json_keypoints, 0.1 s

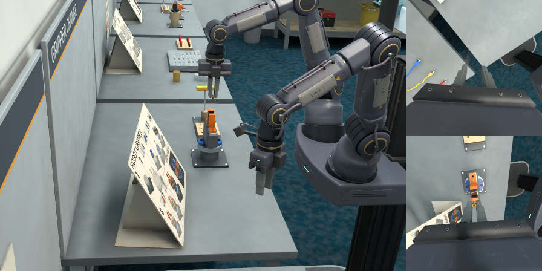R 484 -146 265, 0 -1 -100, -100 2 0, 9. L 409 382 205, 0 -1 -100, -68 -74 1, 32. Base. Camera 734 1535 921, -12 -89 -43, -99 11 5
{"right": {"points": [484.1, -145.3, 385.2, 498.7, -146.2, 265.3, 470.0, -145.6, 265.2]}, "left": {"points": [409.6, 382.4, 324.6, 391.7, 362.2, 204.8, 427.2, 400.8, 204.4]}, "base": [0.0, 0.0, 0.000]}

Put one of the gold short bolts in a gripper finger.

{"right": {"points": [484.4, -110.7, 374.7, 494.5, -110.9, 254.7, 474.0, -110.7, 254.7]}, "left": {"points": [409.9, 382.8, 324.3, 391.9, 362.6, 204.5, 427.4, 401.3, 204.2]}, "base": [0.0, 0.1, 0.000]}
